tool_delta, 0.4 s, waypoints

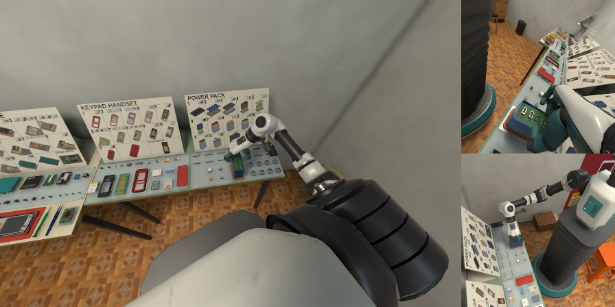R 33 605 381, 0 100 -10, -99 -2 -17, 30, tips 16 16 107, 17 78 108, 6 44 71, -9 40 63, -22 40 55. Base. Head -29 54. Camera 1506, 0 82 58, 100 0 0

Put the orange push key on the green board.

R502500483500500500501t500500500i499500500m500500503r500500501l500500503 B500500500 E501500
